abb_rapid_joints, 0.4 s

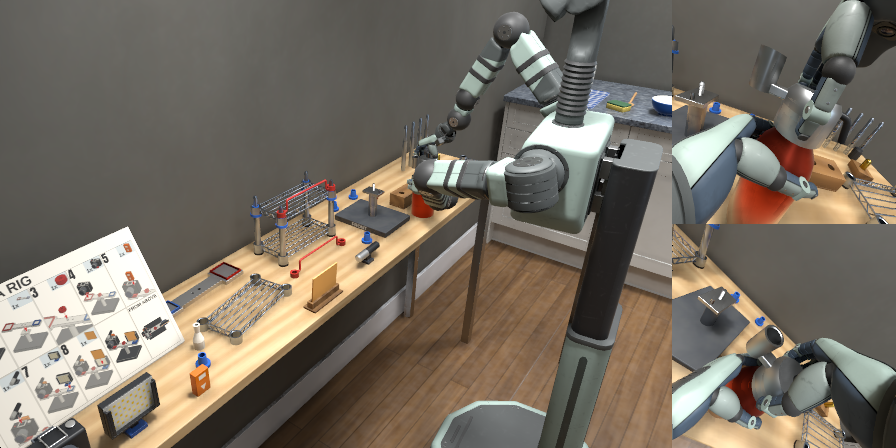R joints 143 6 -6 124 6 18 8, 491 -282 180, 1 0 -100, 96 -28 1, 51, tips 13 8 105, 18 70 106, 3 72 105, -11 67 102. L joints 75 -19 48 65 -20 46 5, 492 -296 119, 18 -95 -27, -98 -18 -1, 71, tips 13 3 105, 18 -82 106, 4 -78 107, -11 -81 104. Torso joints 837. Base. Camera -122 1348 914, 44 -76 -49, -86 -51 1
T_ROB_R: MoveAbsJ [143.1,5.8,-5.9,123.9,5.9,18.4,7.9], vmax, fine, tool0;
T_ROB_R: g_MoveTo 50.7;
T_ROB_R: Set_thumb [13.1,7.7,104.8];
T_ROB_R: Set_index [17.7,69.7,105.6];
T_ROB_R: Set_middle [3.2,72.2,105.0];
T_ROB_R: Set_ring [-10.9,67.5,102.3];
T_ROB_L: MoveAbsJ [75.0,-19.0,47.5,64.7,-20.4,46.5,5.4], vmax, fine, tool0;
T_ROB_L: g_MoveTo 70.7;
T_ROB_L: Set_thumb [12.9,3.5,104.8];
T_ROB_L: Set_index [17.7,-81.6,106.4];
T_ROB_L: Set_middle [3.5,-77.9,106.9];
T_ROB_L: Set_ring [-10.8,-80.7,103.6];
Set_torso [836.6];
Set_base [0.0,0.0,0.0];

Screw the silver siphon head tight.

T_ROB_R: MoveAbsJ [141.6,-1.0,-1.6,122.8,17.7,13.6,32.0], vmax, fine, tool0;
T_ROB_R: g_MoveTo 33.5;
T_ROB_R: Set_thumb [17.0,50.1,91.2];
T_ROB_R: Set_index [17.1,42.9,99.5];
T_ROB_R: Set_middle [3.2,55.8,102.0];
T_ROB_R: Set_ring [-9.8,60.6,101.2];
T_ROB_L: MoveAbsJ [74.8,-19.2,47.4,64.3,-20.5,46.4,5.4], vmax, fine, tool0;
T_ROB_L: g_MoveTo 55.2;
T_ROB_L: Set_thumb [10.3,-31.5,104.7];
T_ROB_L: Set_index [16.3,-67.2,108.3];
T_ROB_L: Set_middle [4.4,-63.4,105.0];
T_ROB_L: Set_ring [-9.8,-72.6,104.8];
